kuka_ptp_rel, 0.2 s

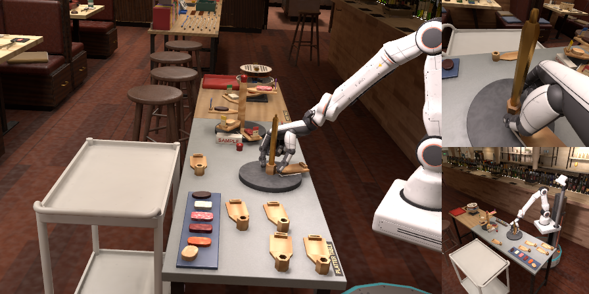R joints 3 7 133 86 21 -77, 580 99 55, 4 44 -89, 99 -12 -1, 27, tips 22 34 176, 21 101 178, 9 63 99, -14 58 87, -31 56 79. Torso joints 413. Base. Camera -48 1583 789, 46 -80 -39, -86 -51 5

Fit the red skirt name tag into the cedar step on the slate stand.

PTP_REL {A1 1.83, A2 -1.34, A3 -0.32, A4 -6.35, A5 1.45, A6 4.50}
GRIP(26.5)
SET_ring({ring_x 0.1, ring_y 0.1, ring_z 1.9})
SET_little({little_x 0.0, little_y 0.1, little_z 1.9})
